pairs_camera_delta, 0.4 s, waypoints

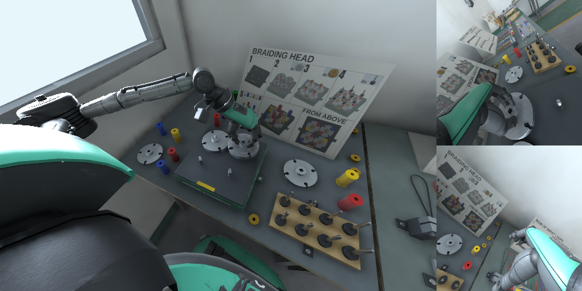R 375 -17 159, 8 63 77, 51 -69 51, 96, tips 15 -12 123, 21 106 124, 4 106 125, -13 107 122, -28 104 102. L 80 -12 468, 8 64 77, -98 -9 18, 22, tips 14 -29 124, 24 -65 125, 6 -67 125, -10 -43 56, -22 -42 51. Base. Head 31 43. Camera 463, -8 -63 -77

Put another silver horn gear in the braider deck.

R: position x=+0 y=+0 z=+0 | L: position x=+1 y=+5 z=+5 grip=-15 thumb thumb_x=+2 thumb_y=-26 thumb_z=-10 index index_x=-2 index_y=+10 index_z=-4 middle middle_x=+0 middle_y=+15 middle_z=-6 ring ring_x=+0 ring_y=+1 ring_z=+0 little little_x=+0 little_y=+0 little_z=+0 | base forward=+0 left=+0 turn_left=+0.0
